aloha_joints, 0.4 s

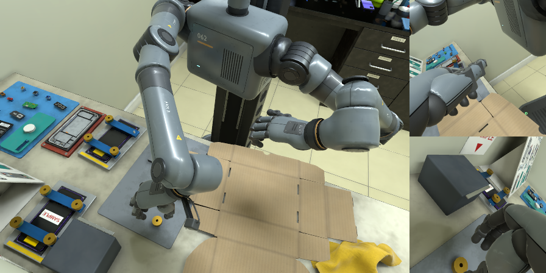R joints 109 -4 -104 31 -86 96 -69, 592 125 888, -2 -1 -100, 50 -87 0, 42, tips 17 17 124, 26 76 125, 6 76 125, -13 40 67. L joints -12 67 45 134 137 -103 -30, 297 288 1003, -20 -11 -97, -12 99 -9, 0, tips 67 -95 79, 27 -81 105, 6 -85 111, -16 -79 106. Torso joints 546. Camera 755 349 1516, -55 -33 -77, -57 82 5
[-0.211, 1.177, 0.791, 2.335, 2.383, -1.804, -0.523, 0.00, 0.067, -0.095, 0.079, 0.027, -0.081, 0.105, 0.006, -0.085, 0.111, -0.016, -0.079, 0.106, 1.901, -0.070, -1.817, 0.535, -1.506, 1.679, -1.203, 0.44, 0.017, 0.017, 0.124, 0.026, 0.076, 0.125, 0.006, 0.076, 0.125, -0.013, 0.040, 0.067, 0.546]

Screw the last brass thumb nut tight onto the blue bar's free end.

[-0.212, 1.177, 0.790, 2.335, 2.383, -1.804, -0.524, 0.00, 0.067, -0.095, 0.079, 0.028, -0.081, 0.105, 0.006, -0.085, 0.111, -0.016, -0.079, 0.105, 1.881, -0.066, -1.790, 0.542, -1.548, 1.665, -1.196, 0.44, 0.017, 0.017, 0.124, 0.026, 0.076, 0.125, 0.006, 0.076, 0.125, -0.013, 0.041, 0.066, 0.546]
